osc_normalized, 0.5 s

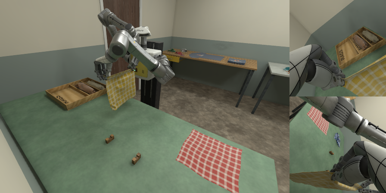R 460 203 1131, 48 -12 -87, 34 94 6, 0, tips 18 48 134, 26 57 137, 5 51 134, -12 52 131. L 692 204 1133, 2 -16 -99, -9 98 -16, 0, tips 17 -43 136, 25 -54 136, 7 -49 135, -11 -51 131. Base. Camera 1122 794 1410, -71 -50 -50, -59 80 3

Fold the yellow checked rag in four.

[0.000, 0.000, 0.000, 0.000, 0.000, 0.000, 1.00, 0.000, 0.000, 0.000, 0.000, 0.000, 0.000, 0.000, 0.000, 0.000, 0.000, 0.000, 0.000, 0.000, 0.000, 0.000, 0.000, 0.000, 0.000, 1.00, 0.000, 0.000, 0.000, 0.000, 0.000, 0.000, 0.000, 0.000, 0.000, 0.000, 0.000, 0.000, 0.000, 0.000, 0.000]
